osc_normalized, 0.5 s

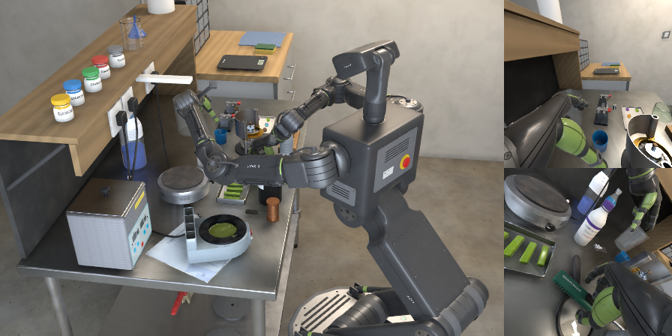R 420 70 836, 3 1 -100, 96 27 3, 28, tips 13 15 125, 21 82 126, 5 33 82, -12 82 122, -21 38 54. L 671 78 968, -3 -61 -79, -89 37 -25, 96, tips 15 12 123, 23 -105 124, 6 -107 125, -10 -41 66, -21 -39 60. Base. Camera -800 1259 1873, 62 -58 -52, -69 -72 -2

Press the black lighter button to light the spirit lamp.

[0.002, -0.002, -0.024, 0.000, 0.000, 0.000, 0.42, 0.000, 0.000, 0.000, 0.000, 0.000, 0.000, 0.000, 0.000, 0.000, 0.000, 0.000, 0.000, 0.000, 0.000, 0.000, 0.000, 0.000, 0.000, 0.000, 0.000, 0.000, -1.00, 0.000, 0.000, 0.000, 0.000, 0.000, 0.000, 0.000, 0.000, 0.000, 0.000, 0.000, 0.000, 0.000, 0.000, 0.000, 0.000, 0.000, 0.000]
